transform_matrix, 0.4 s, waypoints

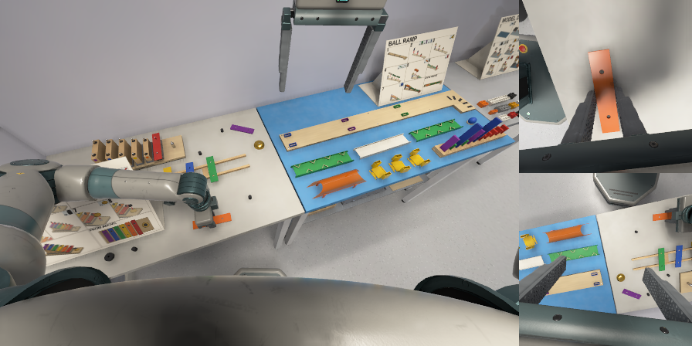R 511 -108 1268, 0 0 -100, 0 100 0, 128. L 371 185 794, 0 0 -100, 97 26 0, 32. Base. Head 1 58. Camera 124 2 1540, 52 1 -85, 2 -100 0
right matrix: -1.000 0.001 -0.002 0.511 0.001 1.000 0.000 -0.108 0.002 0.000 -1.000 1.268; gripper: 0.128
left matrix: -0.258 0.966 0.000 0.371 0.966 0.258 0.001 0.185 0.001 0.000 -1.000 0.794; gripper: 0.032
base: 0.000 0.000 0.000
head: 0.021 1.019

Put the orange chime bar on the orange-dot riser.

right matrix: -1.000 0.000 -0.001 0.511 0.000 1.000 0.000 -0.108 0.001 0.000 -1.000 1.268
left matrix: -0.361 0.932 -0.001 0.404 0.932 0.361 0.000 0.192 0.000 -0.001 -1.000 0.822; gripper: 0.031
